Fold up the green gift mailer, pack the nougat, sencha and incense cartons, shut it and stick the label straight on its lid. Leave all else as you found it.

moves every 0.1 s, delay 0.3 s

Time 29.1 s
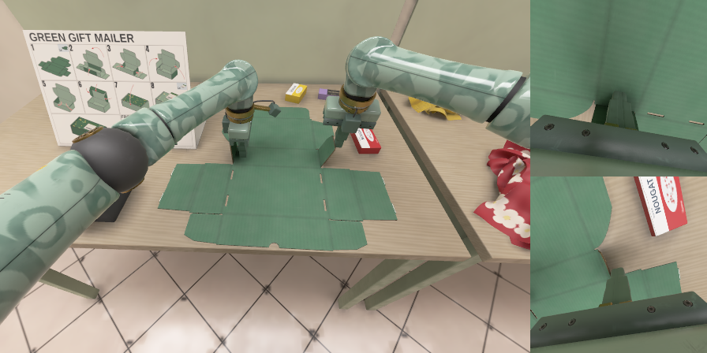C549 R541600360501599510599500488000e587542298 L481614366500600500496500400000e442558305

R477520501
R484523501
R489523501
R495519501500499500500
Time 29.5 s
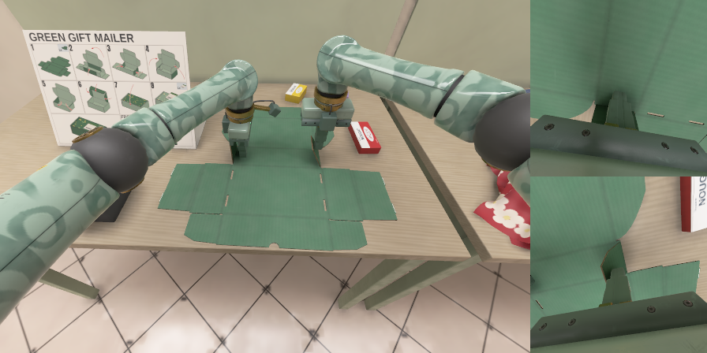C549 R529604361501600500600499495000e572544303 L481614366500600500496500400000e442558305

R497512500
hold
hold
hold
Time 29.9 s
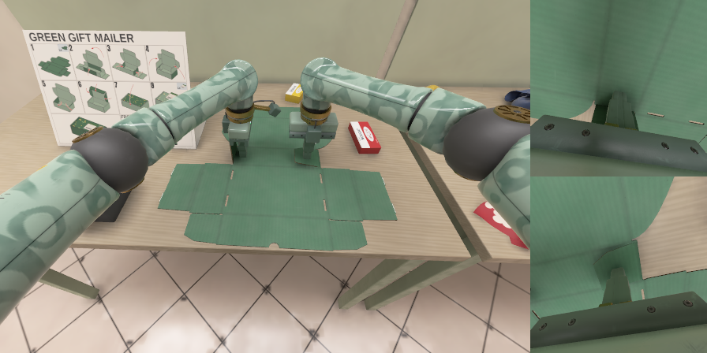C549 R524613361501600500600499496000e567549303 L481614366500600500496500400000e442558305

R503487500 L502481499e497488503
R507469499 L502458500e495477505
R510455499 L500443499500499500500e495470505
R511454498 L496447495500498500500
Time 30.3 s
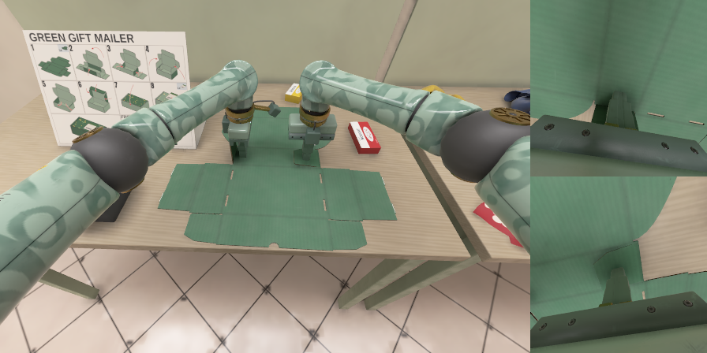C549 R524613361501600500600499496000e567550303 L481614366500600500496500400000e442558305

R515462499 L481466485501494500500
R517474496 L465488474501490499500
R505488480 L455500466501487499500
R491499464500500500500 L455502462501488500500
